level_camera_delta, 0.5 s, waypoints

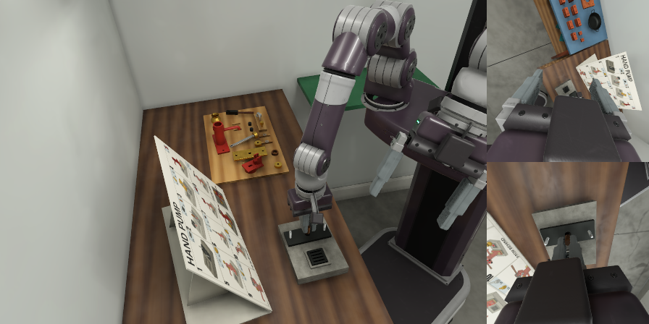R 103 743 595, 0 100 1, 98 0 21, 11. L 209 412 363, -43 86 -28, -86 -30 41, 94. Base. Camera 815, -5 66 75, 100 8 0

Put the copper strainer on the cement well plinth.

R500509502500500500489 L500500500500500500500 B500500500
